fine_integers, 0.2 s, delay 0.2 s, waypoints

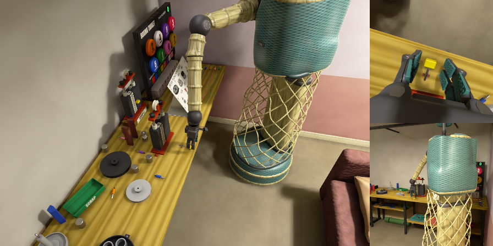R 745 128 55, 8 -8 -99, 68 73 0, 54. Base. Camera 1154 1056 1194, -27 -67 -69, -90 43 -7
74538,12829,5491,11151,28278,-645,5423,0,0,0

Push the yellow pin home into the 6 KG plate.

74620,12791,2344,11152,28260,-702,5422,2,1,-3
